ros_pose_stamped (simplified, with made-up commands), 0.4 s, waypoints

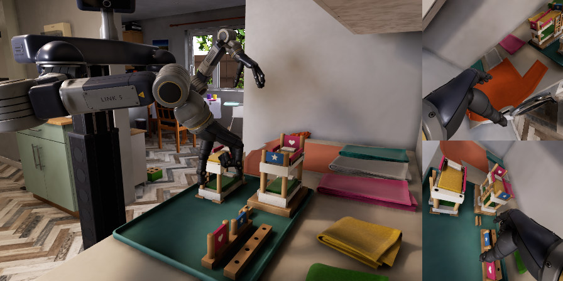R 582 -156 141, 1 0 -100, 49 87 0, 59, tips 15 -3 125, 15 97 126, 6 44 74, -10 40 66, -22 39 59. L 350 454 311, 0 0 -100, -100 0 0, 96, tips 15 12 123, 21 -106 124, 4 -106 125, -13 -107 122, -28 -104 102. Base. Camera 888 -669 374, -53 81 -25, 84 54 -1
right_pose: {position: {x: 0.5822, y: -0.1558, z: 0.1407}, orientation: {x: 0.255, y: 0.967, z: 0.002, w: 0.003}}
right_gripper: {position: 0.0588}
right_thumb: {thumb_x: 0.0148, thumb_y: -0.0033, thumb_z: 0.1247}
right_index: {index_x: 0.0150, index_y: 0.0970, index_z: 0.1258}
right_middle: {middle_x: 0.0058, middle_y: 0.0439, middle_z: 0.0743}
right_ring: {ring_x: -0.0099, ring_y: 0.0402, ring_z: 0.0659}
right_little: {little_x: -0.0216, little_y: 0.0391, little_z: 0.0593}
left_pose: {position: {x: 0.3501, y: 0.4535, z: 0.3109}, orientation: {x: 0.708, y: -0.707, z: -0.001, w: 0.000}}
left_gripper: {position: 0.0960}
left_thumb: {thumb_x: 0.0151, thumb_y: 0.0120, thumb_z: 0.1231}
left_index: {index_x: 0.0211, index_y: -0.1057, index_z: 0.1242}
left_middle: {middle_x: 0.0040, middle_y: -0.1062, middle_z: 0.1253}
left_ring: {ring_x: -0.0125, ring_y: -0.1069, ring_z: 0.1216}
left_little: {little_x: -0.0281, little_y: -0.1044, little_z: 0.1022}
base: {forward: 0.0000, left: 0.0000, turn_left: 0.000}

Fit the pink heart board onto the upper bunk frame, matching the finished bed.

right_pose: {position: {x: 0.6232, y: -0.2319, z: 0.1120}, orientation: {x: 0.038, y: 0.999, z: -0.001, w: 0.002}}
right_gripper: {position: 0.0587}
right_thumb: {thumb_x: 0.0149, thumb_y: -0.0034, thumb_z: 0.1247}
right_index: {index_x: 0.0151, index_y: 0.0972, index_z: 0.1258}
right_middle: {middle_x: 0.0059, middle_y: 0.0439, middle_z: 0.0744}
right_ring: {ring_x: -0.0100, ring_y: 0.0397, ring_z: 0.0665}
right_little: {little_x: -0.0214, little_y: 0.0391, little_z: 0.0593}
left_pose: {position: {x: 0.3500, y: 0.4537, z: 0.3110}, orientation: {x: 0.708, y: -0.707, z: -0.001, w: 0.000}}
base: {forward: -0.0001, left: 0.0000, turn_left: 0.000}
